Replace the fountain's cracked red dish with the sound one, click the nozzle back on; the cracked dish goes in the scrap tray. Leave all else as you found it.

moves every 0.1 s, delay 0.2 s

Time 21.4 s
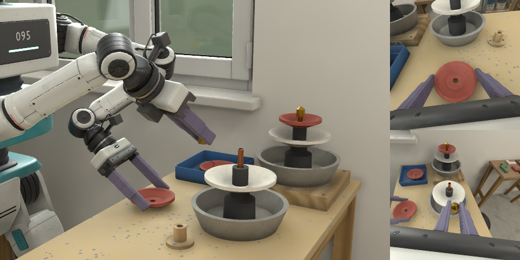C515 R507571505556566550566501425020e401560477 L478624558571566474466499406109e475550627

L519456489500504500500e506466511
L526457486500505500500e505463514
L531459484500506500500
L534462482500507499500
L536465480499507499500
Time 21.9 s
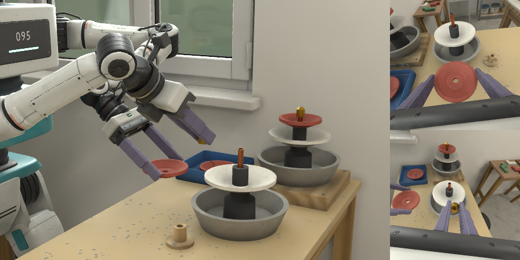C515 R507571505557566550566501425020e401560477 L488602552569566470460500408109e478535632

L537467480499508499500e498478511
L538469480500508499500
L538470479500508500500
L540472479500508500500
L540476479499508499500e499492497
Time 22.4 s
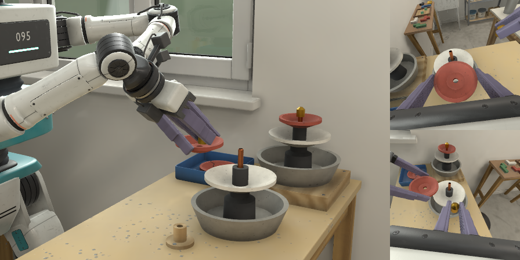C515 R506571505557566550566501425020e401560477 L508584541564565460447500415109e478522640

L534486481499507499500e499494495
L527497485500506499500
L516507491500504499500
L506513497
L500510500
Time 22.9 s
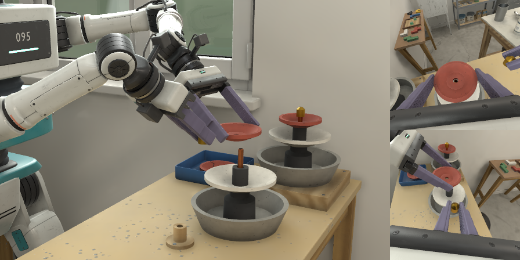C515 R507571505557566550566501425020e401560477 L527576531559565451436500423109e478519638

hold
hold
hold
L500500500
L501502499
L503503499
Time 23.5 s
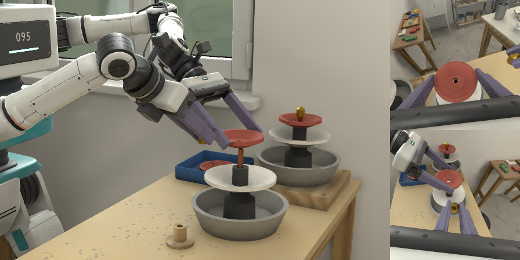C515 R507571505556566550566501425020e401560477 L527579531559565451436500423109e478521637

L503503498
L501504499
L500505500
L500505500
L500505500
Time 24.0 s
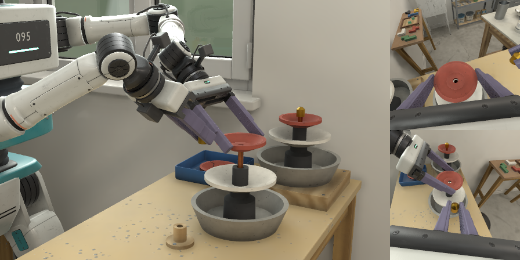C515 R507571505556566550566501425020e401560477 L528581530558565451436500423109e478522636

L500505500
L500505500
L499505500
L499505500
L500505500
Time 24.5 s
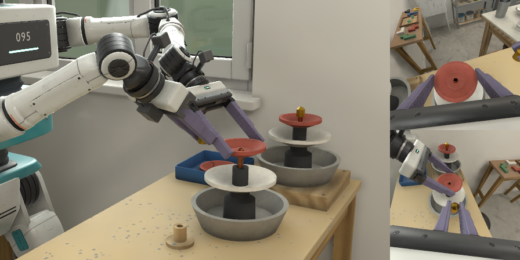C515 R507571505556566550566501425020e401560477 L529585530559565451436500423109e478524636

L500505500
L500505500
L500505500
L500504501
L499504501
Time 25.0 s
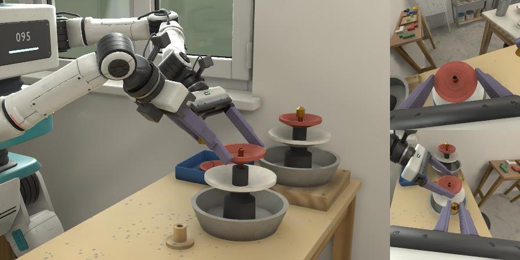C515 R507571505556566550566501425020e401560477 L529588530559565451436500423109e479526635

L499505500
L500505500
L500505500
L500505500e500499498
L500503500
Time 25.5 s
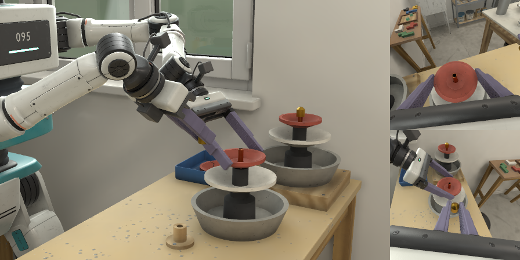C515 R507571505556566550566501425020e401560477 L529591530559565451436500423109e479528635

hold
hold
hold
L500500500
hold
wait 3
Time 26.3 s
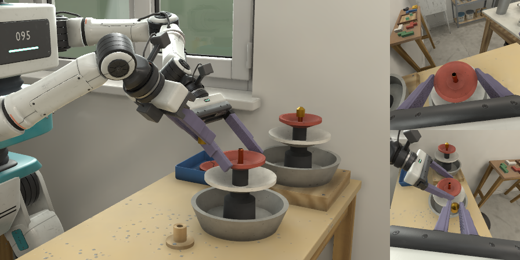C515 R506571505557566550566501425020e401560477 L528591530559565451436500423109e479527635

hold
hold
hold
L500500500500500500519
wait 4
L498495501
L496488503
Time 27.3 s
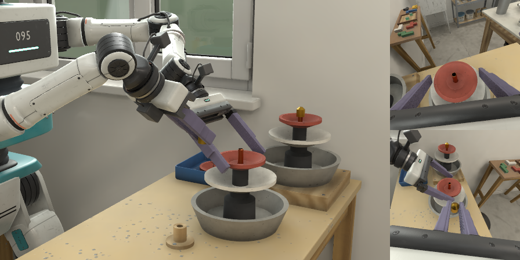C515 R506571505557566550566501425020e401560477 L528591530559565451436500423128e479527635

L491479506
L485472509500501500500
R503499504 L472472512e498483518
R508498510 L459477514500502500500e497483519
R515497521 L453482516500503500500e496485518
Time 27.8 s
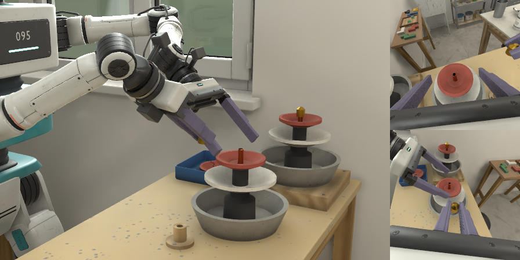C515 R507571505556565550566501425020e401560477 L523581533558564451435500424128e478523639

R522496531 L451485516500503500500
R527495537 L451487516500503500500
R529495539499500499500 L453488515500502500500
R528498537 L464491511500502500500e498493506
R525500533 L477494506e498492501
